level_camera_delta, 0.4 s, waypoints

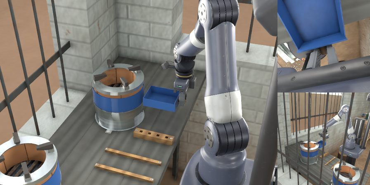R 158 925 1252, 1 100 -1, 36 0 93, 17. Base. Camera 1073, -1 57 82, 100 2 0

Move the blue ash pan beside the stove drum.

R501560501500500500483 B500500500
